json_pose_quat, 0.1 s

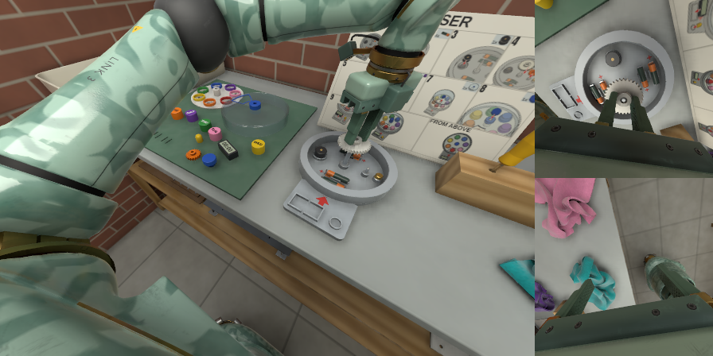R 360 -524 218, 0 0 -100, -100 -1 0, 110. L 599 43 98, -1 0 -100, 79 -61 -1, 24. Base. Head 32 50. Camera 238 40 329, 54 34 -77, 53 -85 0
{"right": {"position": [0.360, -0.524, 0.218], "rotation": [0.002, -0.709, 0.705, 0.001], "gripper": 0.110}, "left": {"position": [0.599, 0.043, 0.098], "rotation": [0.004, -0.898, -0.440, 0.006], "gripper": 0.024}, "base": [0.000, 0.000, 0.000], "head": [0.557, 0.874]}

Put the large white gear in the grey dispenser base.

{"right": {"position": [0.360, -0.523, 0.218]}, "left": {"position": [0.600, 0.042, 0.074], "rotation": [0.004, -0.898, -0.440, 0.005], "gripper": 0.000}}
